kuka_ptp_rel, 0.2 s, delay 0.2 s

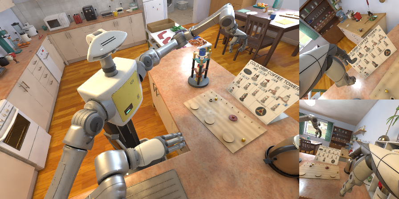R joints 11 70 10 138 -88 46 -157, 410 -167 417, 18 61 -77, 74 43 52, 104, tips 9 -10 133, 25 112 135, 7 113 135, -11 113 131. L joints 34 83 3 82 -120 93 -152, 584 617 430, -1 0 -100, -83 -56 0, 47, tips 14 -20 134, 25 -82 136, 7 -82 135, -11 -43 71. Torso joints 882. Base. Camera 529 -396 927, -40 58 -71, 88 45 -13

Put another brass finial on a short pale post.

R: PTP_REL {A1 0.12, A2 0.10, A3 0.08, A4 -0.03, A5 0.13, A6 0.05, A7 0.08}
L: PTP_REL {A1 1.01, A2 -3.37, A3 -3.18, A4 2.32, A5 -1.61, A6 -1.25, A7 1.35}
L: GRIP(46.9)
SET_torso({t1 -1.1})
